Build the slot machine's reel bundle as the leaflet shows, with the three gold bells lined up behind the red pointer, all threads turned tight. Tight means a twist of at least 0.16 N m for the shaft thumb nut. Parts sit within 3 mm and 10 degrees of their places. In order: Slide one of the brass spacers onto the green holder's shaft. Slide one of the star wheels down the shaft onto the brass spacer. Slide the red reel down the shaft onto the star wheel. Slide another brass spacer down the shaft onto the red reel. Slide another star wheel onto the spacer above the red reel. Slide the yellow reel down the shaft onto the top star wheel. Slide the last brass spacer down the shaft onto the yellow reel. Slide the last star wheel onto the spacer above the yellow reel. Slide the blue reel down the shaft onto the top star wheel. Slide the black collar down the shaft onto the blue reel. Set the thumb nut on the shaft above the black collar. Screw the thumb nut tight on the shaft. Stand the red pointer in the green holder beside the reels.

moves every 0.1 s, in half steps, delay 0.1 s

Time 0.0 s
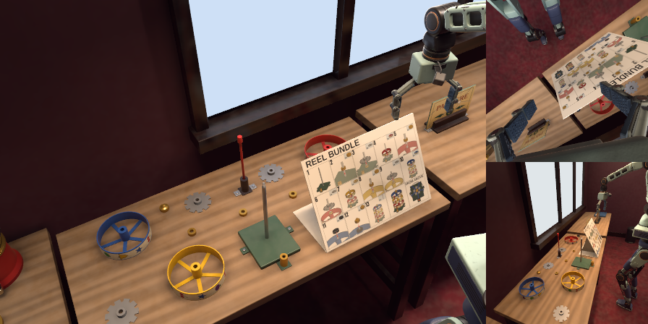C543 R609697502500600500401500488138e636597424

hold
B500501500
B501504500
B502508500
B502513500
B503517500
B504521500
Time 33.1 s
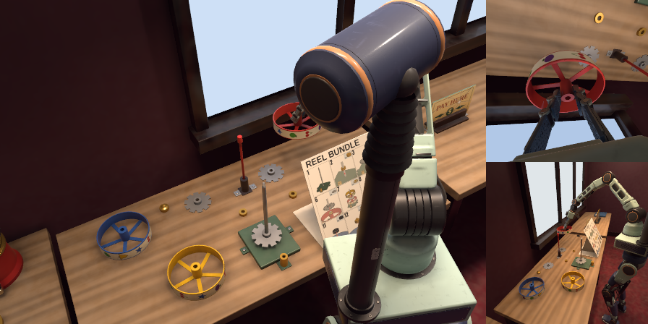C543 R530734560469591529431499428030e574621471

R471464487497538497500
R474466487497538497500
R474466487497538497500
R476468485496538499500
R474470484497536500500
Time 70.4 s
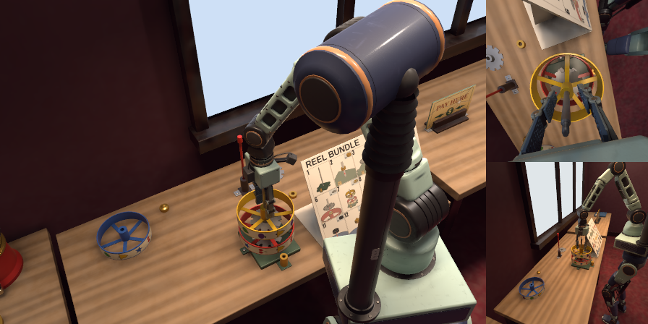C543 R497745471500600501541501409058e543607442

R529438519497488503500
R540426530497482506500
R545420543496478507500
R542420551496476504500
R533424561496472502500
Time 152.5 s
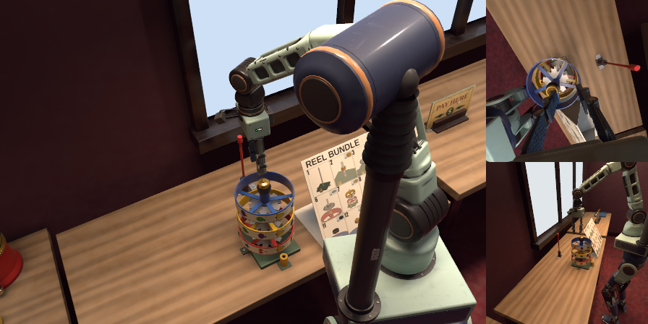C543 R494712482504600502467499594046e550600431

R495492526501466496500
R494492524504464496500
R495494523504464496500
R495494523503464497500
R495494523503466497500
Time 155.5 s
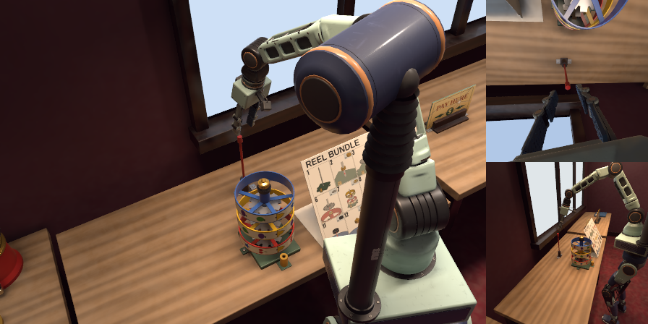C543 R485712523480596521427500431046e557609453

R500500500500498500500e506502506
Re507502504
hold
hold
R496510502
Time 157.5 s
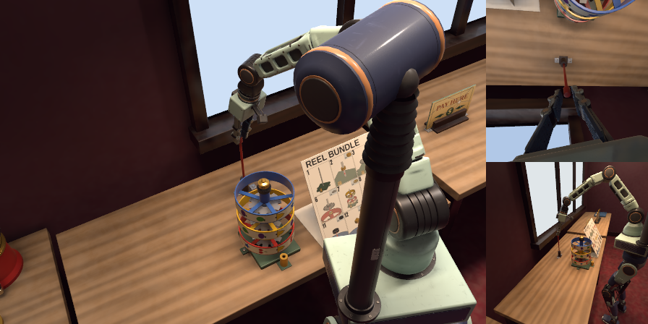C543 R481726526480596521429501430018e553615461

hold
R500488500
R500468500
R500452500
R499442499
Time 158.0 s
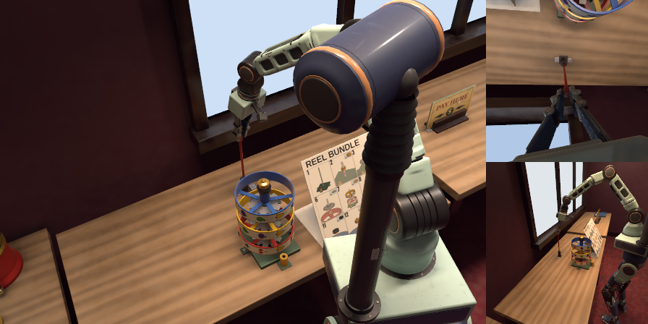C543 R481722526480596521429501430015e554614460

R499442499
R498448496500498500500
R490458482500492500500
R476472455499484501500
R467484430500476500500
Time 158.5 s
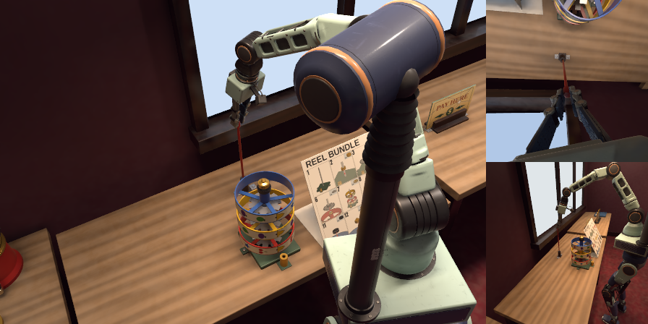C543 R480708524479596521431500428015e556610455

R462488412500468500500
R464490405500462500500
R471494412499462499500
R478498419497462500500
R484500424497462500500
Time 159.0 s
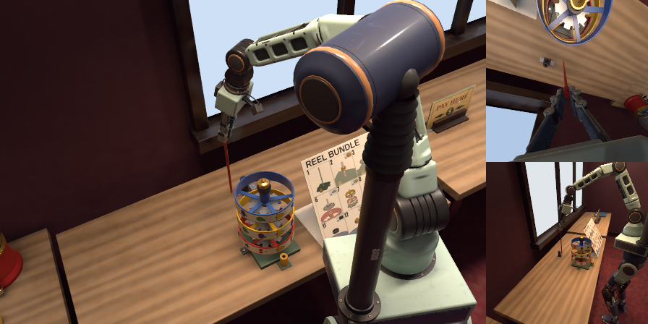C543 R471705502474596514455501411015e557605447

R487500427500462500500e515494493
R491500431500464500500
R495502435499462499500
R497502436497462500500
R500504439499464501500
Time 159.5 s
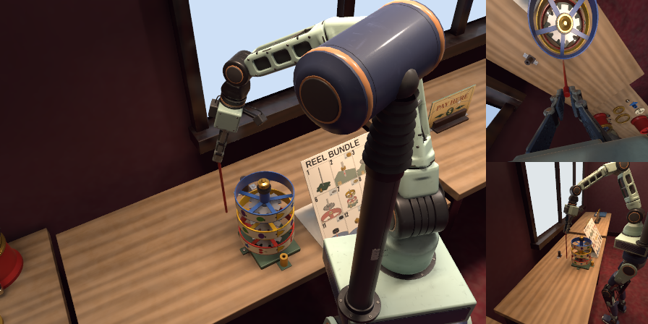C543 R468705482471596504490501400015e561603445

R504504440500464500500
R508504439499462499500
R511506442499462499500
R515506440500462500500
R520506439500462500500
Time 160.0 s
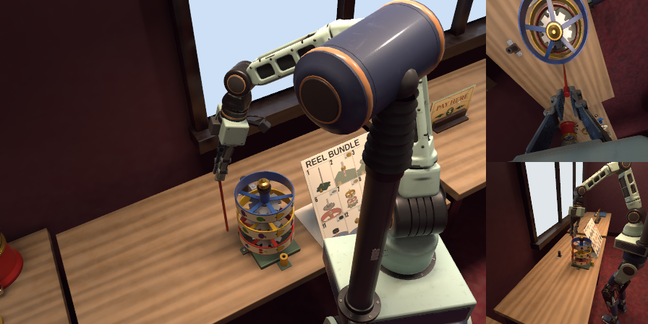C543 R469706465472596493526500403015e564602443

R527508443499464499500
R534510444499464499500
R542510447497462500500e530496498
R555510450500462500500e535496498
R568510460499462499500e545496496
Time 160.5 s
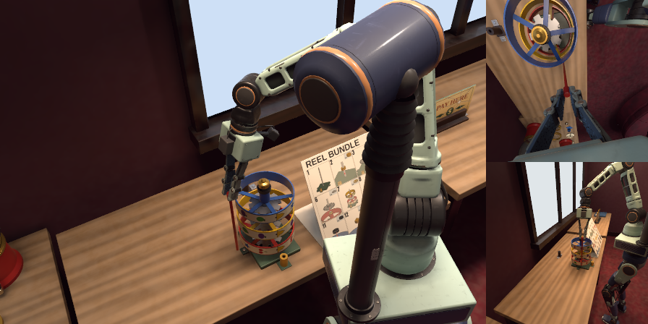C543 R477708449476596484558501418015e570601441

R579510475499462499500e552500497
R590512495499462499500e564506505
R598510516499464499500e571514515
R584510528499470499500e564518522
R556512528499480499500
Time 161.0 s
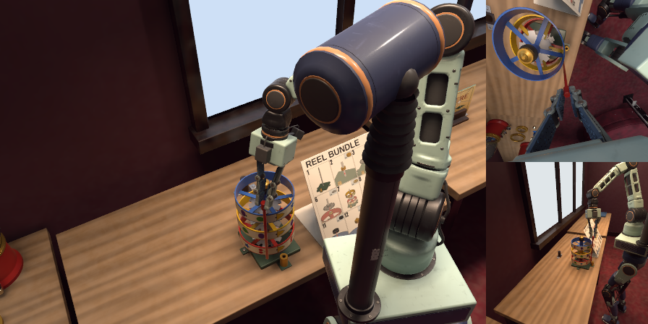C543 R500711444483596476583501444015e586602441

R532512519500486497500
R514508511
R506502506501498499500
hold
hold
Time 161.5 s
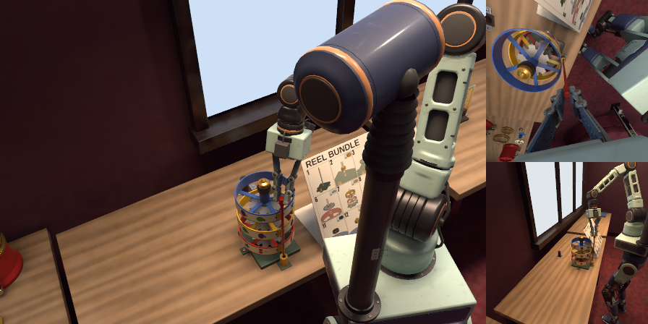C543 R509713449487596474589500454015e592605445

hold
R500506500
R500512497
R500516497
R501516499
R500518500
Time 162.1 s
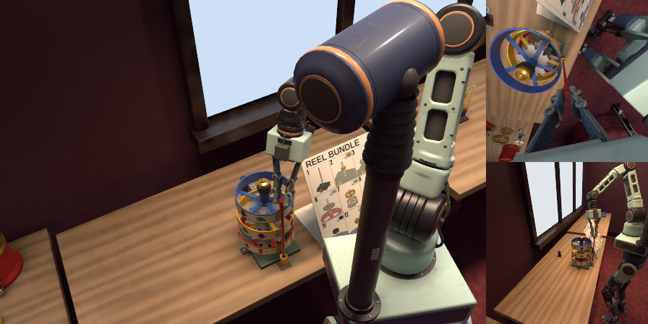C543 R509716449487596474589500454015e591605446

R500520500
R500524500
R500528500
R500526500
R499520501
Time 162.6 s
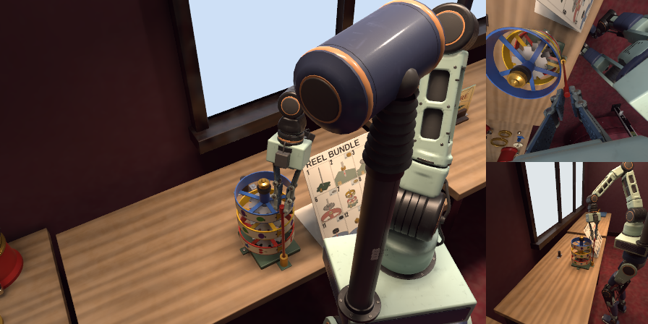C543 R509722448487596474589500454015e589606449

R500512500
hold
hold
R501500501
hold
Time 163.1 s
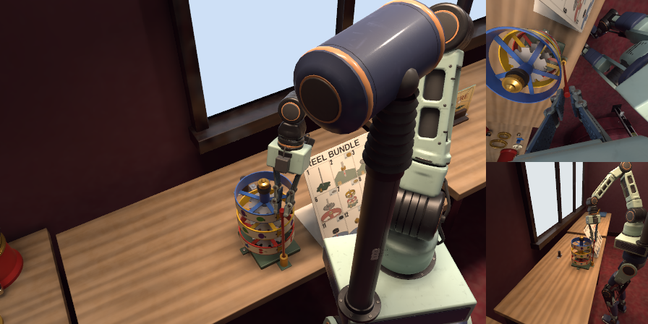C543 R509725449487596474589500454015e588607451

hold
R500500500500500500521
hold
hold
hold
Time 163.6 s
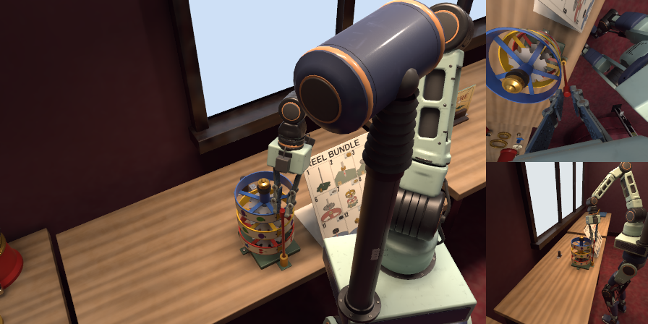C543 R509725449487596474589500454025e588607451

hold
hold
R500498500500500500510
R502482504
R504464510
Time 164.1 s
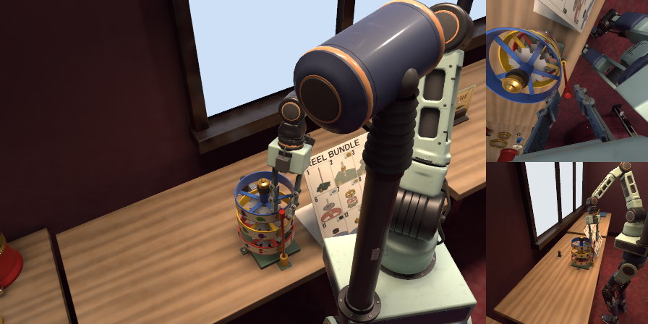C543 R509725449487596474589500454036e588607451

R507448513
R509438514
R507422515
R507412515
R506426511
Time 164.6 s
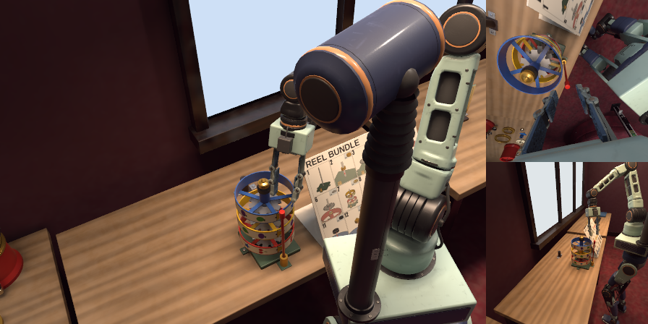C543 R511710452486596475589500454046e595604443

R504454507
R502474504
R500488503
R500496500
hold
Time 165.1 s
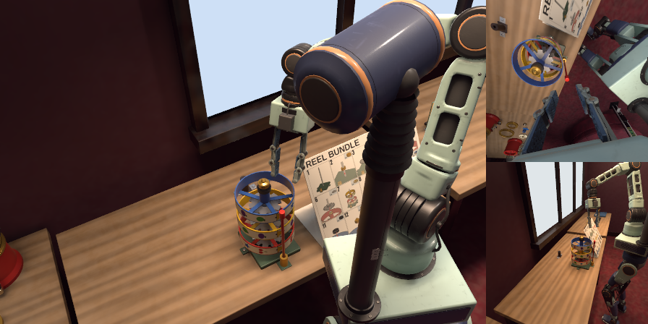C543 R512697454487596474589500454046e598604440

hold
hold
hold
hold
hold
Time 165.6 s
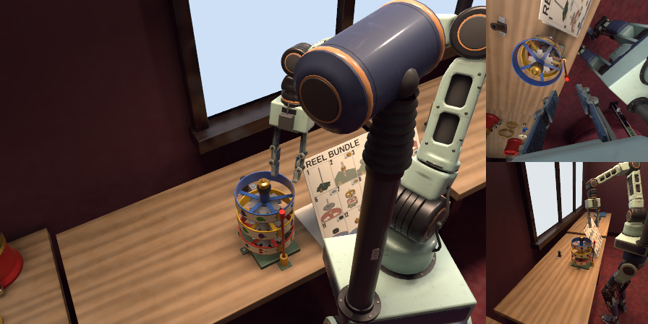C543 R512697454487596474589500454046e598604440

hold
hold
hold
hold
hold
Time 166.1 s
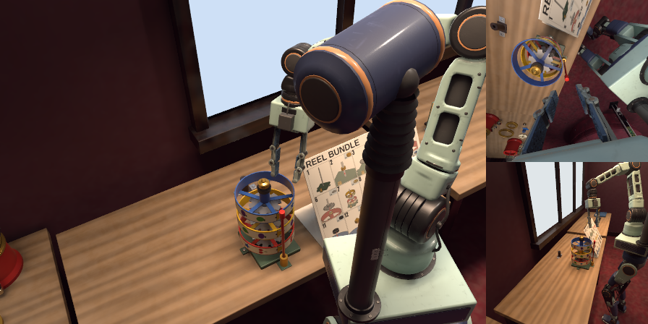C543 R512697454487596474589500454046e598604440

done
